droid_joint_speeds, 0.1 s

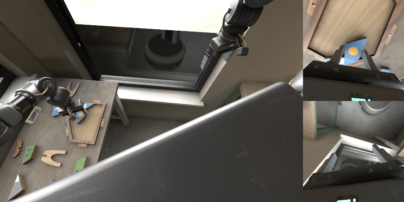R joints -39 123 21 125 -57 8 144, 390 -450 327, 0 0 -100, 0 100 0, 110. L joints 59 20 -85 55 -68 -20 117, 559 229 27, 0 0 -100, 6 100 0, 56. Torso joints 850. Base. Camera 109 -26 776, 43 -19 -88, -40 -92 0

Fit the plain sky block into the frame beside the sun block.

[0.00, 0.00, 0.00, 0.01, 0.00, -0.01, 0.01, 0.00, 0.12, 0.20, 0.14, 0.53, -0.35, -0.12, 0.35, 0.43, 0.001, 0.000, 0.000, 0.00]
